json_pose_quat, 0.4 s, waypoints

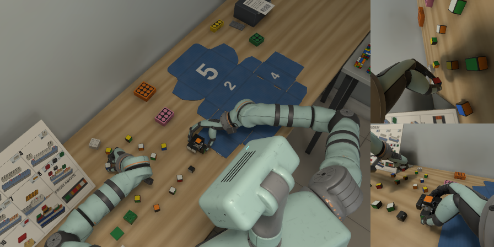R 489 -97 58, -26 62 -74, 92 38 0, 50, tips 8 9 104, 21 70 105, 6 72 105. L 567 199 47, 23 60 -77, -93 37 1, 6, tips 14 -27 105, 13 -53 105, 6 -38 53. Base. Camera -49 247 1185, 47 -26 -84, -49 -87 -1
{"right": {"position": [0.489, -0.097, 0.058], "rotation": [0.299, -0.520, -0.775, -0.198], "gripper": 0.050, "thumb": [0.008, 0.009, 0.104], "index": [0.021, 0.070, 0.105], "middle": [0.006, 0.072, 0.105]}, "left": {"position": [0.567, 0.199, 0.047], "rotation": [0.281, -0.526, 0.779, 0.193], "gripper": 0.006, "thumb": [0.014, -0.027, 0.105], "index": [0.013, -0.053, 0.105], "middle": [0.006, -0.038, 0.053]}, "base": [0.000, 0.000, 0.000]}

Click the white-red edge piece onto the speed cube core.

{"right": {"position": [0.488, -0.096, 0.057], "gripper": 0.035, "thumb": [0.015, 0.049, 0.092], "index": [0.019, 0.049, 0.102], "middle": [0.005, 0.051, 0.100]}, "left": {"gripper": 0.000, "thumb": [0.015, -0.038, 0.102], "index": [0.015, -0.042, 0.102], "middle": [0.006, -0.037, 0.053]}}
